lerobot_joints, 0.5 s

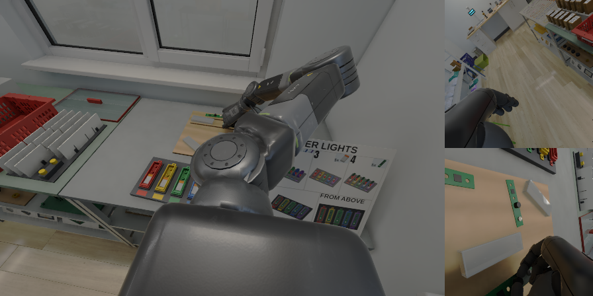R joints 76 128 -116 83 -34 34 57, 53 -739 55, 2 -50 -87, 85 47 -25, 1, tips 18 34 106, 18 58 108, 6 43 68, -10 41 60, -21 40 55. L joints 113 25 -57 78 69 -111 45, 515 139 525, 0 0 -100, -100 0 0, 96, tips 15 12 123, 21 -106 124, 4 -106 125, -13 -107 122, -28 -104 102. Torso joints 292. Base. Head -81 47. Camera 21 -82 602, 7 -67 -74, -99 -15 4
{"right_j1.pos": 76.5, "right_j2.pos": 128.1, "right_j3.pos": -116.5, "right_j4.pos": 83.3, "right_j5.pos": -34.0, "right_j6.pos": 33.8, "right_j7.pos": 57.3, "right_grip.pos": 1, "right_thumb_x.pos": 17.9, "right_thumb_y.pos": 34.1, "right_thumb_z.pos": 105.9, "right_index_x.pos": 18.4, "right_index_y.pos": 57.5, "right_index_z.pos": 107.9, "right_middle_x.pos": 6.3, "right_middle_y.pos": 43.3, "right_middle_z.pos": 67.5, "right_ring_x.pos": -9.7, "right_ring_y.pos": 40.9, "right_ring_z.pos": 60.1, "right_little_x.pos": -21.2, "right_little_y.pos": 40.2, "right_little_z.pos": 54.7, "left_j1.pos": 112.8, "left_j2.pos": 24.7, "left_j3.pos": -56.8, "left_j4.pos": 78.2, "left_j5.pos": 68.6, "left_j6.pos": -111.3, "left_j7.pos": 44.9, "left_grip.pos": 100, "left_thumb_x.pos": 15.1, "left_thumb_y.pos": 12.0, "left_thumb_z.pos": 123.1, "left_index_x.pos": 21.1, "left_index_y.pos": -105.7, "left_index_z.pos": 124.2, "left_middle_x.pos": 4.0, "left_middle_y.pos": -106.2, "left_middle_z.pos": 125.3, "left_ring_x.pos": -12.5, "left_ring_y.pos": -106.9, "left_ring_z.pos": 121.5, "left_little_x.pos": -28.1, "left_little_y.pos": -104.4, "left_little_z.pos": 102.2, "t1.pos": 291.9, "forward.pos": 0.0, "left.pos": 0.0, "turn_left.pos": 0.0, "pan.pos": -81.3, "tilt.pos": 46.9}

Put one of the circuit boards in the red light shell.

{"right_j1.pos": 70.9, "right_j2.pos": 122.4, "right_j3.pos": -106.7, "right_j4.pos": 92.5, "right_j5.pos": -38.8, "right_j6.pos": 48.1, "right_j7.pos": 54.5, "right_grip.pos": 0, "right_thumb_x.pos": 18.0, "right_thumb_y.pos": 37.1, "right_thumb_z.pos": 104.9, "right_index_x.pos": 19.4, "right_index_y.pos": 53.5, "right_index_z.pos": 105.9, "right_middle_x.pos": 6.3, "right_middle_y.pos": 43.9, "right_middle_z.pos": 67.0, "right_ring_x.pos": -9.7, "right_ring_y.pos": 41.0, "right_ring_z.pos": 59.8, "right_little_x.pos": -21.2, "right_little_y.pos": 40.2, "right_little_z.pos": 53.7, "left_j1.pos": 113.0, "left_j2.pos": 24.6, "left_j3.pos": -56.8, "left_j4.pos": 78.0, "left_j5.pos": 68.6, "left_j6.pos": -111.4, "left_j7.pos": 44.9, "left_grip.pos": 100, "left_thumb_x.pos": 15.1, "left_thumb_y.pos": 12.0, "left_thumb_z.pos": 123.1, "left_index_x.pos": 21.1, "left_index_y.pos": -105.7, "left_index_z.pos": 124.2, "left_middle_x.pos": 4.0, "left_middle_y.pos": -106.2, "left_middle_z.pos": 125.3, "left_ring_x.pos": -12.5, "left_ring_y.pos": -106.9, "left_ring_z.pos": 121.5, "left_little_x.pos": -28.1, "left_little_y.pos": -104.4, "left_little_z.pos": 102.2, "t1.pos": 291.0, "forward.pos": 0.1, "left.pos": 0.1, "turn_left.pos": 0.0, "pan.pos": -81.3, "tilt.pos": 46.9}
